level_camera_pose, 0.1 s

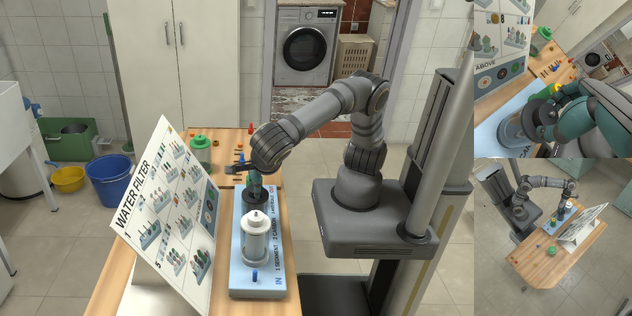R 44 523 669, 0 100 0, -5 0 100, 30, tips 12 18 104, 20 62 105, 5 61 105. Base. Camera 684, 0 55 84, 100 0 0
R511631417500600500495500600030t500500500i500500500m500500500 B500500500

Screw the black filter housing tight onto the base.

R511631417500600500494500600016t503510498i500494498m500496498
